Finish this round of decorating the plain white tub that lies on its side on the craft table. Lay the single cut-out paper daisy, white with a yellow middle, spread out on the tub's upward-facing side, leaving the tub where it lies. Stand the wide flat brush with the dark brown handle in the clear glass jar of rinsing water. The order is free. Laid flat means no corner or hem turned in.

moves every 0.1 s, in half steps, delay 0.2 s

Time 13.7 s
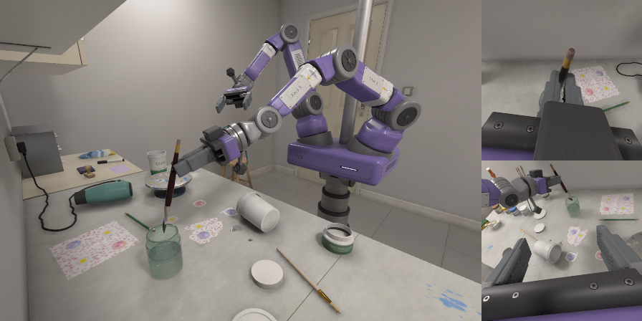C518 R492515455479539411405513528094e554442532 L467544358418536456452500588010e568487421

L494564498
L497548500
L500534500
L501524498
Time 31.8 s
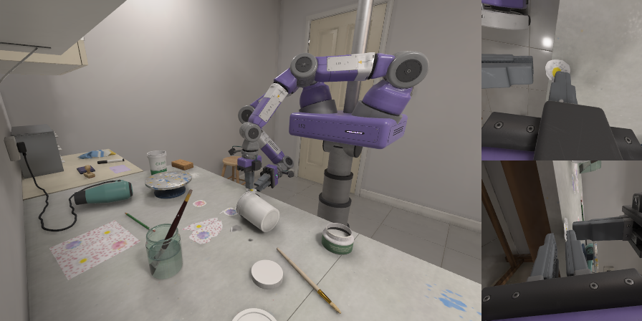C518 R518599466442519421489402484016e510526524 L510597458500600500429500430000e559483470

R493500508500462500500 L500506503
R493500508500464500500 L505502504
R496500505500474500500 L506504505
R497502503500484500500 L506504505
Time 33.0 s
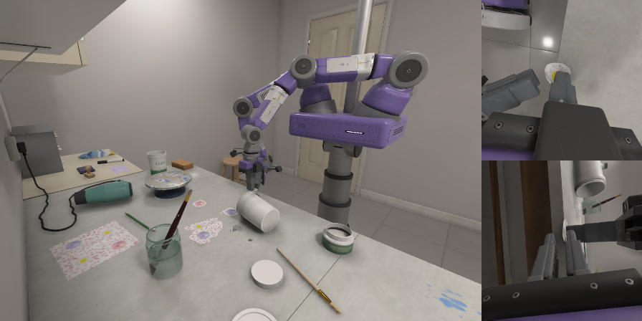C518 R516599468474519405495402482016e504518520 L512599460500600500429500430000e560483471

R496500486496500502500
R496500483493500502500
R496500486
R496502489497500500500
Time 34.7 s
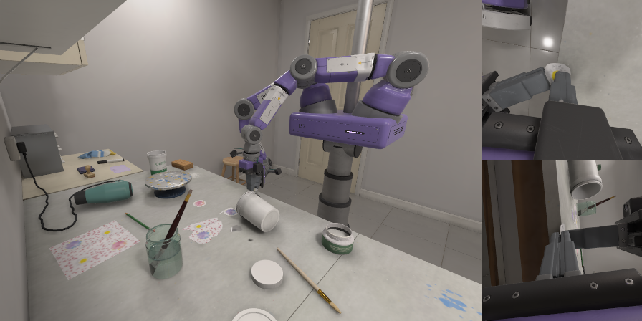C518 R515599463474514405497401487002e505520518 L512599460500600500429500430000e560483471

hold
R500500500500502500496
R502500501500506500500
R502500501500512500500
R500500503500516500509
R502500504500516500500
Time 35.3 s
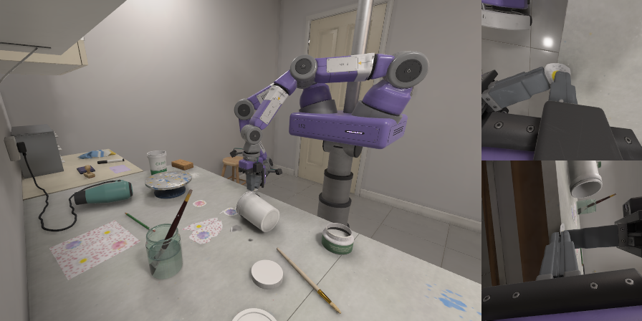C518 R515599464469514406496401487001e506521519 L512599460500600500429500430000e560483471

R503500503500516500500
R503500503500518500509
R503500503500518500500
R502500501500518500500
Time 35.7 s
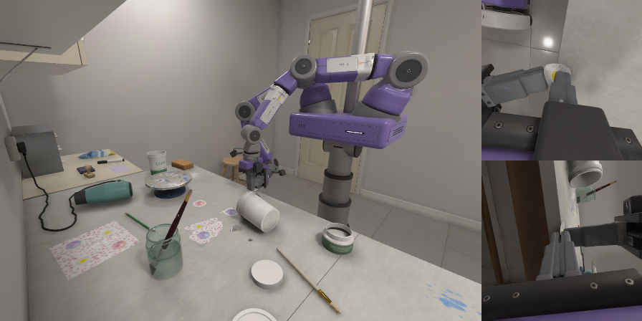C518 R516599464457514411494401487002e508523522 L512599460500600500429500430000e560483471

R502500501500516500500
R502500501500512500500
R502500501500508500500
R502500501500504500500
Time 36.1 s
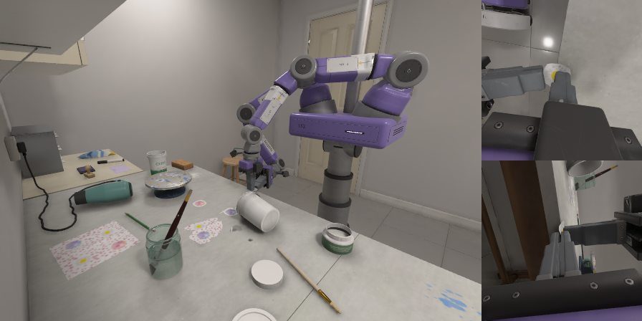C518 R516599464447514416493401488002e510526524 L512599460500600500429500430000e560483471

hold
hold
R500500500500500500510
hold
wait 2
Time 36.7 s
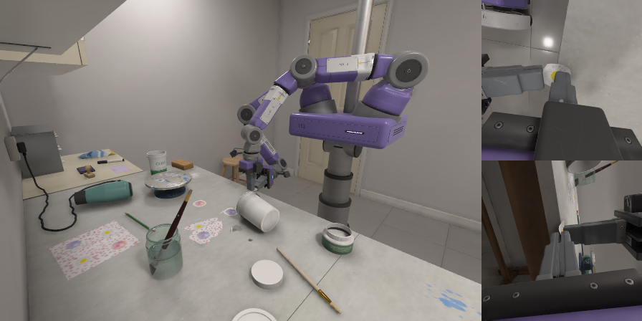C518 R516599464446514417493401488002e510527524 L512599460500600500429500430000e560483471

R500500500500502500500
R501500498501506498500
R501502496501510498500
R498502493503520497500
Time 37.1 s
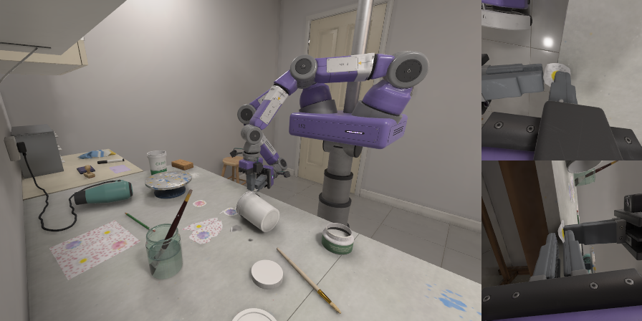C518 R516599465445514418492401488012e510527524 L512599460500600500429500430000e560483471

R499500492505526497500
R501500493505522497500
R500500494503516497500
R500500497501508498500
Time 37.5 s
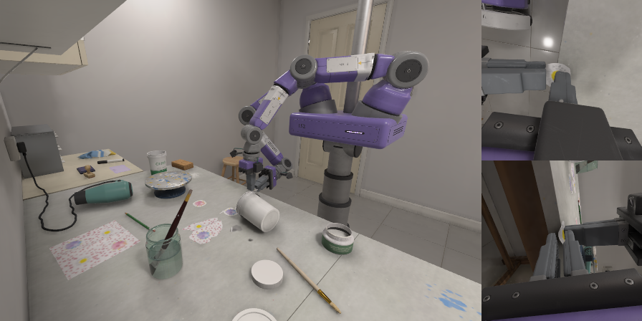C518 R516599463434518427489402487012e513530525 L512599460500600500429500430000e560483471

hold
hold
R500500500500500500497
hold
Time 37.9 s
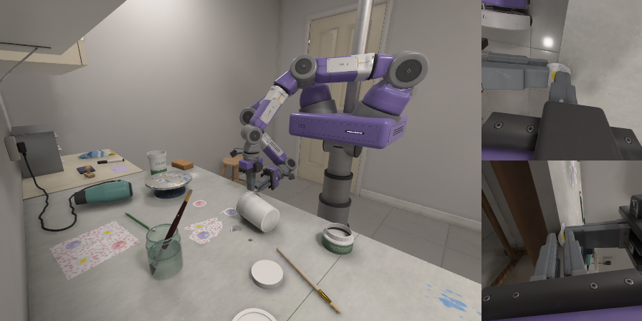C518 R516599462430519431487402486012e513531525 L512599460500600500429500430000e560483471

hold
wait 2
R500500500500500500497
hold
hold
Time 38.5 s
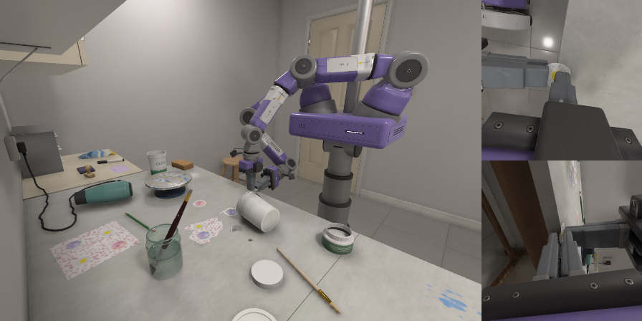C518 R516599462430519431487402486002e513531525 L512599460500600500429500430000e560483471

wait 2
R500502500500500500496 L500488500
L498466499
R500500500 L495436496
R500500500500500500509 L499412489499500502500
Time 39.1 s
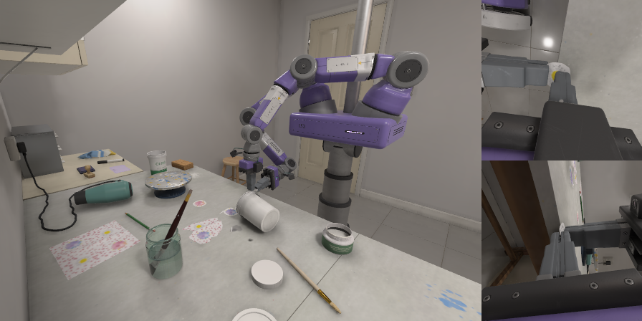C518 R516599462430519431487402486001e513531525 L512597460500600500429500430000e560480471

L501404472495500506500
R500500500 L504408450491500508500
L507416434488500511500
L509424423487500512500
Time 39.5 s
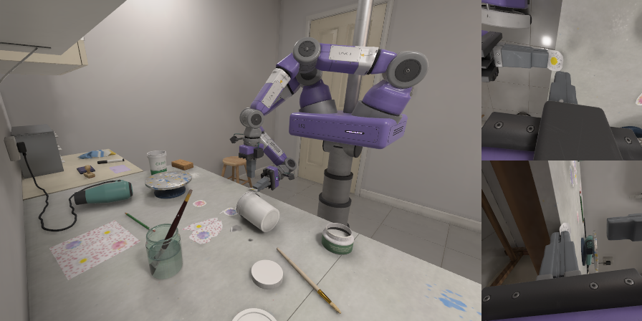C518 R516599462430519431487402487002e513531525 L512578455497600498429496430000e562462472

L510426419485500514500
L510426419485500514500
L510428419485500514500
R500498500 L512430417485500514510
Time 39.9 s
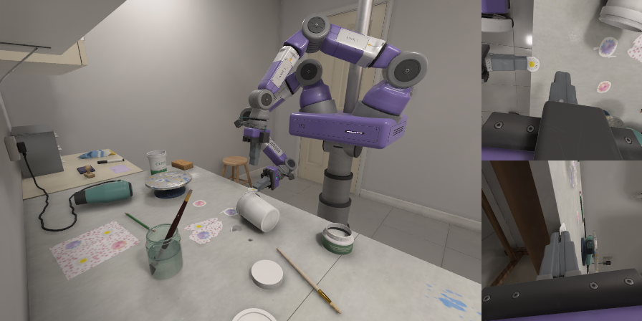C518 R516599462430519431487402487002e513531525 L514561439487598488430482431000e568446468

R498486499 L517434414484500515506
R497470495 L520438411483500517508
R493454478503502500500e477472487 L525446408483500517500
R489446455e473468473 L531452404484498515500
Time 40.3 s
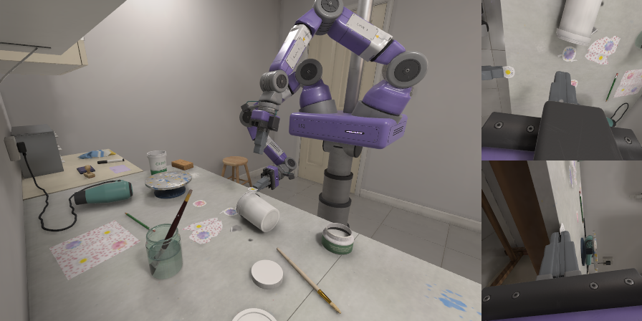C518 R516597462430519431487402486002e512529525 L517546421476594477433467434003e574434461

R483444432506504500500 L535460403484498515510
R481448419506504500500 L538466403483500517517
R482450415504504498500 L542470404481500518500
R482452415503502500500 L543472402481500518506
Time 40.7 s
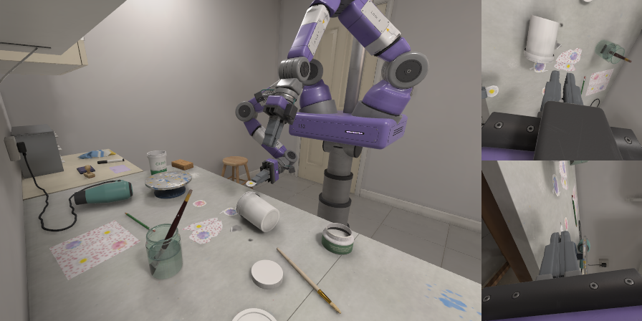C518 R513585451429522433486402483002e507523518 L524536400465587465438451439018e581425447

R486454413504502501500 L543474402483500517500
R490458411506504500500 L543476402483500517507
R501468408507506498500 L542474404484500518500
R511476406507504498500 L542474404484500518506
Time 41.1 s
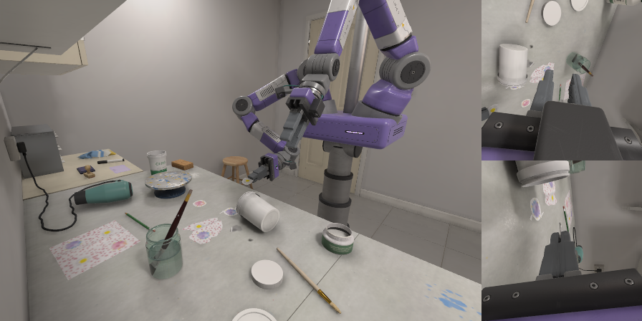C518 R510575432427524436486403481002e504519507 L533530379454576454446435447031e591421426

R521486407506504500500 L543474405483500517500
R530496409506506500500 L540476412483500517500
R534502413508506499500 L530482433488500514500
R534504418508504499500 L520488456493500508500e518506476
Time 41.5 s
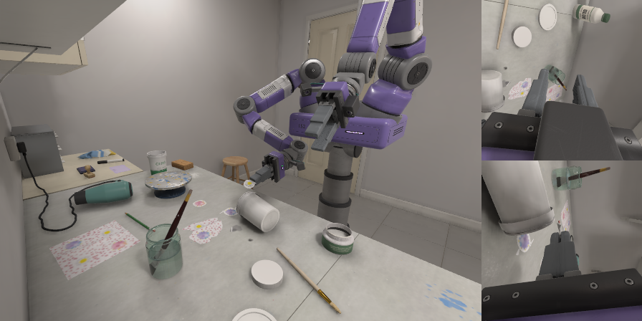C518 R513571412425527440484404477002e509522491 L543525358445563445455423456038e603421410

R526504440504502498500 L509494481496500505500
R516504464501502498500e520498459 L501498496499500502503
R506502484
R504500495
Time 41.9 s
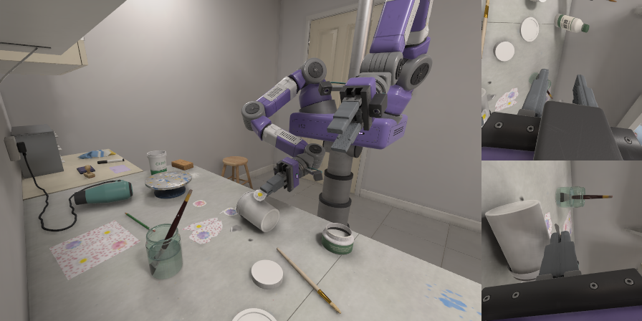C518 R519572397423530444482405473002e516525478 L546523350442557442459418460038e606422407

L500502500
L500502500500500500503
L500500500
hold
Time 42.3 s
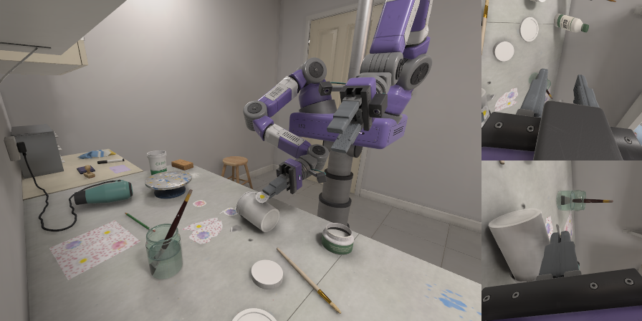C518 R520572395423531444482405473002e516524477 L546523350442557442459418460041e605422407

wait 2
R502506501502500501500
R503514505
R505518507500498500500
R505516507500498500510
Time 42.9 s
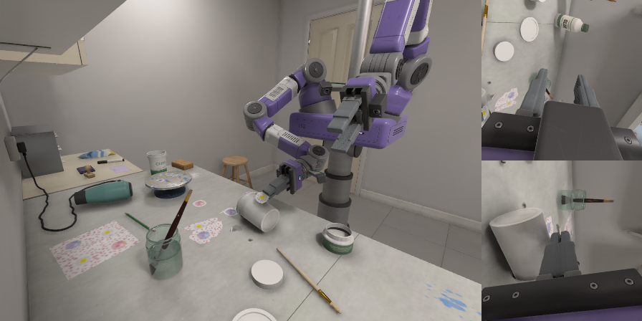C518 R520573396423530444483406472002e517525477 L546523350442557442459418460041e605422407

R503510503
hold
R500500500
R500500500501500498500
